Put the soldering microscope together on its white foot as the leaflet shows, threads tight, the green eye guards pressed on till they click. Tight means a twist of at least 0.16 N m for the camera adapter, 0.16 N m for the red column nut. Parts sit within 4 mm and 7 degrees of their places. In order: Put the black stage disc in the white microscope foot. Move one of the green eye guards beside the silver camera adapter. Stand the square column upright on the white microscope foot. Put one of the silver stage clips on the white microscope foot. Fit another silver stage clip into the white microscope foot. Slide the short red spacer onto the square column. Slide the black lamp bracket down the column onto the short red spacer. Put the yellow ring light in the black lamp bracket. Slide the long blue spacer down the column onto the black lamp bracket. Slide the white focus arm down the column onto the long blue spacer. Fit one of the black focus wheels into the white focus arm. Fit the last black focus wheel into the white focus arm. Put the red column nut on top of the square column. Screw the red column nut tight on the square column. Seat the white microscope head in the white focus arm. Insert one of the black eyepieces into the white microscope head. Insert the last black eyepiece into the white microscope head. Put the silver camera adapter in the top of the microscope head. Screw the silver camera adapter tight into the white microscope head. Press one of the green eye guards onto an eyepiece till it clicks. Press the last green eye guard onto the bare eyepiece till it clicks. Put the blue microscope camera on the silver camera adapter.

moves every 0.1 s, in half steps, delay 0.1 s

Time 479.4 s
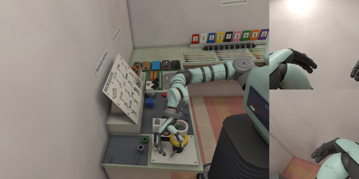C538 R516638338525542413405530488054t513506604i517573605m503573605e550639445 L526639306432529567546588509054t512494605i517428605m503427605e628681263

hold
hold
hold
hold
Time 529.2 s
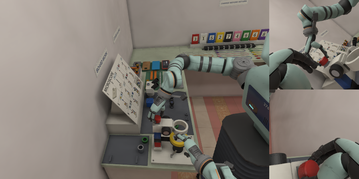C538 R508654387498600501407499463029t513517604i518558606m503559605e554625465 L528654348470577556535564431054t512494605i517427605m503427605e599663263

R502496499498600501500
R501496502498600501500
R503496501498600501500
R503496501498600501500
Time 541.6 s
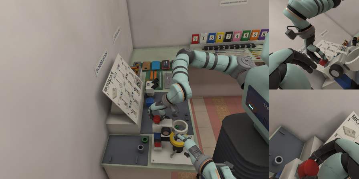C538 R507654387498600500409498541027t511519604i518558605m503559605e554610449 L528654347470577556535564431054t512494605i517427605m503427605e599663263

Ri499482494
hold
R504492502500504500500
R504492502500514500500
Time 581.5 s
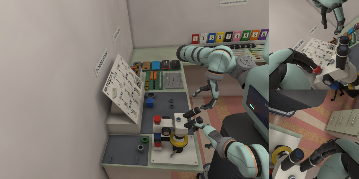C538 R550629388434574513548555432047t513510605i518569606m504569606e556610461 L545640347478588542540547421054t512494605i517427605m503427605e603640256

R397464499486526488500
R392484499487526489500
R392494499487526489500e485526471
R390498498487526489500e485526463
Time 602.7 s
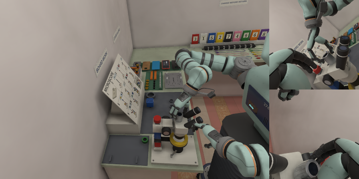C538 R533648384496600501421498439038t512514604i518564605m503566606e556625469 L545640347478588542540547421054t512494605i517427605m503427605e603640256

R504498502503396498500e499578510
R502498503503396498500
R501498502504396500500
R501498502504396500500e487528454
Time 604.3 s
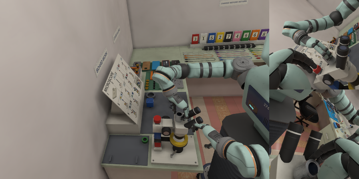C538 R533648384495600501565504424030t512517604i518561605m503560606e551635455 L545640347478588542540547421054t512494605i517427605m503427605e603640256

Rt500499500i500497500m500499499
Rt501503499m500498498
Rt501506499i499498499
R502498503500508500500t501507499i499497499m500497499
R504496502498544501500
R504496502497582502500t500505499e513526548
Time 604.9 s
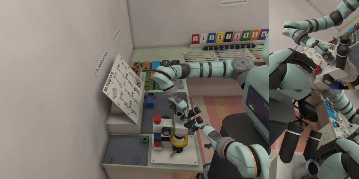C538 R533648384496600502559504420028t513518604i518559605m503559605e552636458 L545640347478588542540547421054t512494605i517427605m503427605e603640256

R504496502494600501500
R502496503494604501500
R501498502494604501500e513482546
R503498501494604501500
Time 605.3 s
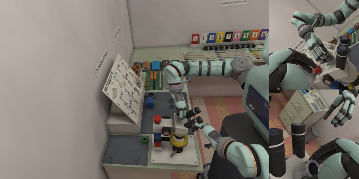C538 R533648384495600502489501401028t512519604i518559605m503560605e555636470 L545640347478588542540547421054t512494605i517427605m503427605e603640256

R503496501494602501500e505450513
R501496502495602503500
R501496502495604503500
R503496501494604501500
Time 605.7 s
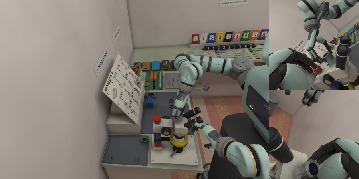C538 R533648384495600502422497437028t512518604i518559605m503560605e556622469 L545640347478588542540547421054t512494605i517427605m503427605e603640256

R501496502494604501500
R501496502496604500500
R501496502496604500500e520400409
R501496502497598502500
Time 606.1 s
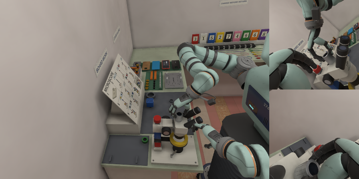C538 R533648384496600501401496511028t512518604i518559605m503560605e559599454 L545640347478588542540547421054t512494605i517427605m503427605e603640256

R502494503497562502500
R504494502498522501500
hold
hold
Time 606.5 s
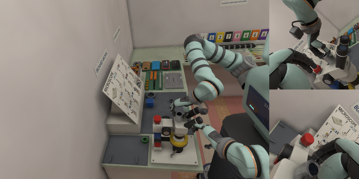C538 R532648384495600501412495547028t512518604i518559605m503560605e562592446 L545640346478588542540547421054t512494605i517427605m503427605e602640256

R504496502
hold
R504496502500498500500t501503500i500498500m500498500
R504496502500494500500t500499500i500499500m500499500
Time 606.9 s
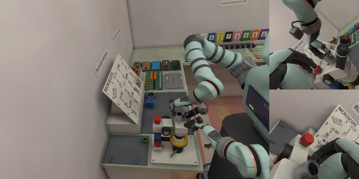C538 R533648384495600501412495546028t512518604i518559605m503560605e562592446 L545640347478588542540547421054t512494605i517427605m503427605e603640256

R504496502502470499500i500501500m500501500e482536529
R504498502503432498500t500498500i500502500m500502500
R504498502504406500500t500498500i500502500m500503500
R504498502503396501500t500497500i500502500m500503500
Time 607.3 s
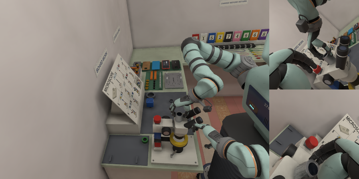C538 R533648384496600502401496512032t512517604i518562606m503561606e557605458 L545640346478588542540547421054t512494605i517427605m503427605e603640256

R502498503503396498500t500497500i500503500m500503500
R502498503504396500500i500503500m500503500e495610554
R504498502504398500500
R504500502503398498500
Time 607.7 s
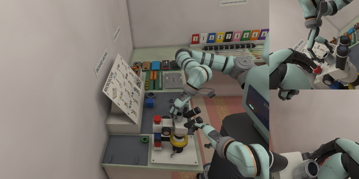C538 R533648384495600502421497438038t512514604i518565606m503565606e556627470 L545640347478588542540547421054t512494605i517427605m503427605e603640256

R501498502503396498500e497570499
R501498502504396500500t501499500m501500499
R502498503504396500500
R502498503504396500500e485518451
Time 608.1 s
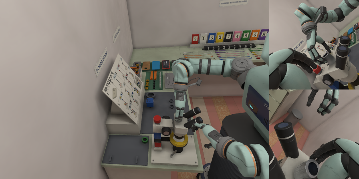C538 R533648385496600502487501401039t512514604i518565606m503566605e555638468 L545640347478588542540547421054t512494605i517427605m503427605e603640256

R503498501504396500500
R503496501504396500500
R503496501504420500500
R503496501503462501500
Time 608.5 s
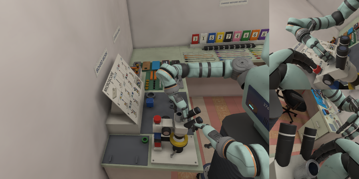C538 R533648385496600501560503420040t513513604i518565606m504566605e551635456 L545640347478588542540547421054t512494605i517427605m503427605e603640256

hold
hold
hold
R502498503500500500500
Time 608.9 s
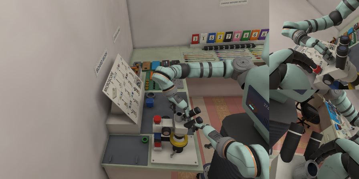C538 R533648385495600501567504426040t513513604i518565606m504566605e551635455 L545640347478588542540547421054t512494605i517427605m503427605e603640256

Rt500503500i500497499m500498500
R501500502500504500500t500505500i500494499m500496500
R501500502498508501500i500495500m500496500
Rt500504500i500496500m500496500
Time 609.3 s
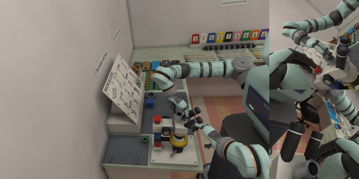C538 R533649384495600501565504424032t513517604i518561605m504563605e551635455 L545640347478588542540547421054t512494605i517427605m503427605e603640256

Rt500504500i500499500m500496500
Rt500499500i500501500m500496500
Rm500496500
Rt500503500i500498500m499500500
R503498501499508498500t500505500i500497500
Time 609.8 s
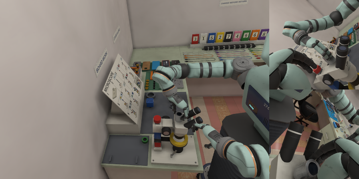C538 R533649384495600501565504424031t513517604i518561605m504559605e551635456 L545640347478588542540547421054t512494605i517427605m503427605e603640256

R503498501497544499500e505520525
R502498503497582502500t500505499i500497499m500499499
R504496502496600500500m501498500
R503496501496604500500i499496499e517502553
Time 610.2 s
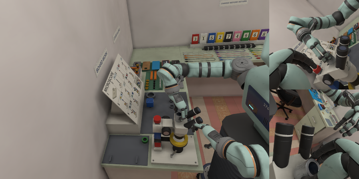C538 R533649384496600501518502402029t512519604i518560605m503560605e554638465 L545640347478588542540547421054t512494605i517427605m503427605e603640256

R503496501494604501500
R503496501494604501500t502505500
R502498499494602501500t502505499m500498499e505450516
R502496499494602501500t502506499i500495499
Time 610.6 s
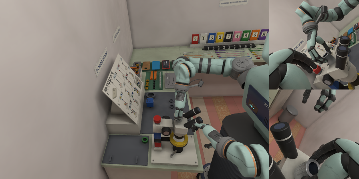C538 R533649384496600501444498417029t512518605i518560605m504560605e556631472 L545640347478588542540547421054t512494605i517427605m503427605e603640256

R501496502496604500500
R501496502496604500500e498412454
R502496499494604501500
R502496499494604501500
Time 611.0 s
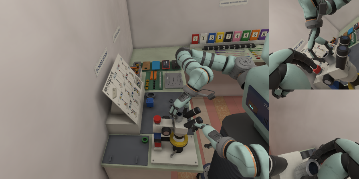C538 R533649384496600501402496482028t512519604i518559605m504560605e556611463 L545640347478588542540547421054t512494605i517427605m503427605e603640256

R501496502494604501500
R501496502496598500500
R501494502498562501500
R501494502498522501500
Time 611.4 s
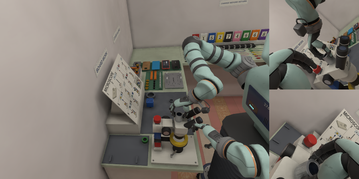C538 R532649384495600501411495545028t512519604i518559605m504560605e561593447 L545640346478588542540547421054t512494605i517427605m503427605e603640256

R502496503
hold
Rt502505500i499497500
R503496501500496500500t500502500i500499500m500499500e493512504
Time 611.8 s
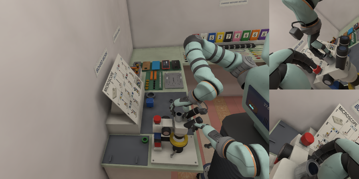C538 R532649384495600500411496546028t513518604i518559605m504559605e561592446 L545640347478588542540547421054t512494605i517427605m503427605e603640256

R503496501500486500500t499500500i500501500m500501500e489522516
R504498502502450499500t500499500i500501500m500502500
R504498502504416500500t500498500i500502500m500503500
R503498505504400500500t500497500i500503500m500502500
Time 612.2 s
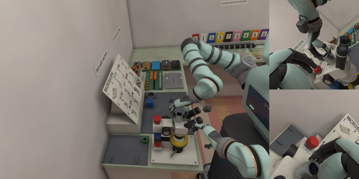C538 R533648384496600501401496512031t513517605i518561605m503562605e558602456 L545640346478588542540547421054t512494605i517427605m503427605e603640256

R505498504504396500500t500496500i500504500m500503500e482620578
R504498502503396501500i500503500m500503500
R502498503503396498500
R502498503503396498500i500501500
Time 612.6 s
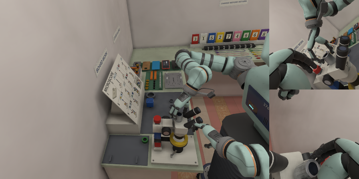C538 R533648384496600501421498439038t512514605i518564605m503565605e556625470 L545640347478588542540547421054t512494605i517427605m503427605e603640256

R503498501503396501500
R503498501503396501500e496562489
R502498503504396500500
R502498503504396500500
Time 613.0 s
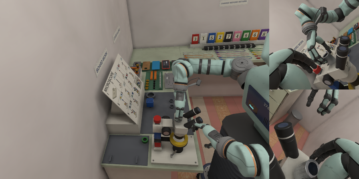C538 R533649384496600501488500401039t512513605i518565605m503565605e555638469 L545640347478588542540547421054t512494605i517427605m503427605e603640256

R503498501505396501500e482508443
R503498501505396501500
R503496501504404500500
R503496501503440501500
